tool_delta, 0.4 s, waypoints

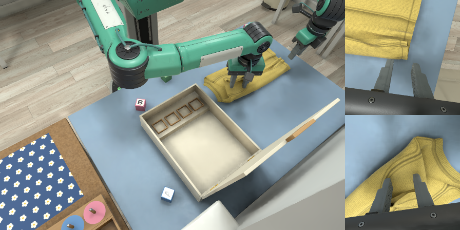R 243 674 552, 0 100 0, -100 0 0, 34. L 461 628 662, -8 99 11, 84 0 54, 30. Camera 1474, 1 85 53, 100 -1 0

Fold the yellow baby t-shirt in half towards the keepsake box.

R496502512500500500500 L499500506500500500500
